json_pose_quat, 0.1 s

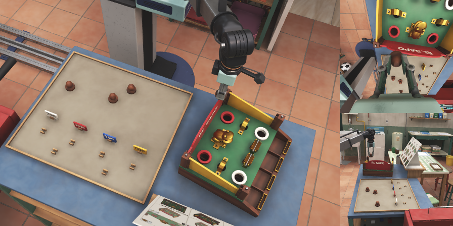R 430 -556 238, -1 0 -100, 5 -100 0, 25. Base. Camera 468 -1203 1147, -16 48 -86, 93 37 4
{"arm": {"position": [0.430, -0.556, 0.238], "rotation": [0.000, -1.000, -0.026, 0.003], "gripper": 0.025}, "base": [0.000, 0.000, 0.000]}

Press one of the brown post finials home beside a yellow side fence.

{"arm": {"position": [0.506, -0.541, 0.241], "rotation": [0.000, -0.999, -0.035, 0.002], "gripper": 0.015}}
